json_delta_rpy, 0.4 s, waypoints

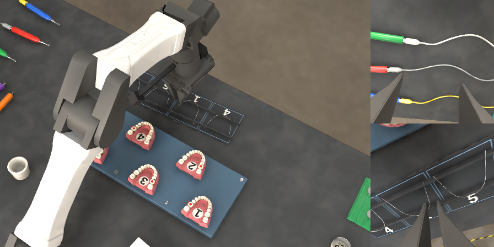R 535 -257 29, 23 -2 -97, 9 100 0, 13. L 399 293 113, -2 -1 -100, -1 100 -1, 75. Camera 19 -637 931, 44 31 -84, 62 -79 4

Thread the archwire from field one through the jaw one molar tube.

{"right": {"position": {"x": 1.3, "y": -3.7, "z": -6.5}, "rotation": {"roll": -0.5, "pitch": 0.3, "yaw": 0.2}}}
